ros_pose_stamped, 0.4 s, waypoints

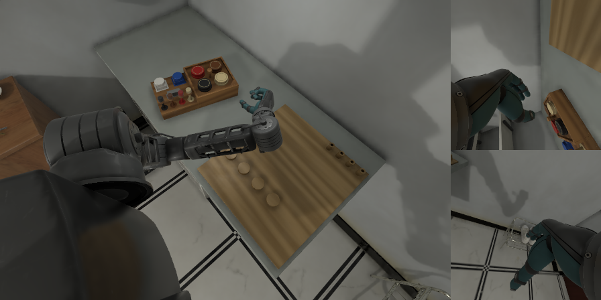R 367 -465 928, 0 0 -100, 100 0 0, 96, tips 15 -12 123, 21 106 124, 4 106 125, -13 107 122. L 401 479 951, -34 85 -41, -93 -37 1, 34, tips 15 -22 125, 23 -71 126, 6 -71 126, -10 -40 66. Base. Head 72 64. Camera 179 59 1502, 14 42 -90, 95 -31 0
right_pose: {position: {x: 0.3675, y: -0.4653, z: 0.9285}, orientation: {x: 0.707, y: 0.707, z: 0.000, w: 0.000}}
right_gripper: {position: 0.0960}
right_thumb: {thumb_x: 0.0150, thumb_y: -0.0121, thumb_z: 0.1231}
right_index: {index_x: 0.0211, index_y: 0.1057, index_z: 0.1242}
right_middle: {middle_x: 0.0040, middle_y: 0.1064, middle_z: 0.1253}
right_ring: {ring_x: -0.0125, ring_y: 0.1067, ring_z: 0.1216}
left_pose: {position: {x: 0.4012, y: 0.4790, z: 0.9510}, orientation: {x: -0.694, y: 0.472, z: 0.452, w: 0.303}}
left_gripper: {position: 0.0340}
left_thumb: {thumb_x: 0.0151, thumb_y: -0.0222, thumb_z: 0.1249}
left_index: {index_x: 0.0235, index_y: -0.0711, index_z: 0.1257}
left_middle: {middle_x: 0.0060, middle_y: -0.0713, middle_z: 0.1257}
left_ring: {ring_x: -0.0100, ring_y: -0.0401, ring_z: 0.0658}
base: {forward: 0.0000, left: 0.0000, turn_left: 0.000}
head: {pan: 1.255, tilt: 1.117}

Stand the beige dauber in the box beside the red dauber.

finished: true
